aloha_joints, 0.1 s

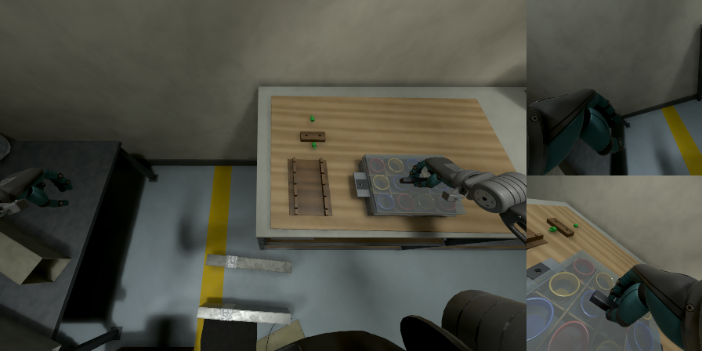R joints 101 135 -119 127 56 -42 23, 283 -572 103, 3 -2 -100, 94 -33 3, 11, tips 15 33 124, 23 59 125, 6 59 125, -10 43 56. L joints 61 81 -64 109 67 -56 32, 546 420 200, 0 0 -100, -100 1 0, 27, tips 15 -26 124, 23 -68 125, 6 -68 125, -10 -40 66. Torso joints 417. Base. Camera 216 -20 698, 38 -14 -91, -34 -94 0
[1.070, 1.416, -1.120, 1.894, 1.165, -0.983, 0.554, 0.28, 0.015, -0.026, 0.124, 0.023, -0.068, 0.125, 0.006, -0.068, 0.125, -0.010, -0.040, 0.066, 1.761, 2.361, -2.074, 2.223, 0.974, -0.726, 0.402, 0.11, 0.015, 0.033, 0.124, 0.023, 0.059, 0.125, 0.006, 0.059, 0.125, -0.010, 0.043, 0.056, 0.417, 0.000, 0.000, 0.000]

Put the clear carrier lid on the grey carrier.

[1.070, 1.416, -1.120, 1.894, 1.165, -0.983, 0.554, 0.29, 0.015, -0.025, 0.124, 0.023, -0.068, 0.125, 0.006, -0.068, 0.125, -0.010, -0.040, 0.066, 1.761, 2.361, -2.077, 2.223, 0.971, -0.723, 0.405, 0.00, 0.015, 0.035, 0.124, 0.023, 0.058, 0.125, 0.006, 0.058, 0.125, -0.010, 0.042, 0.056, 0.417, 0.000, 0.000, 0.000]
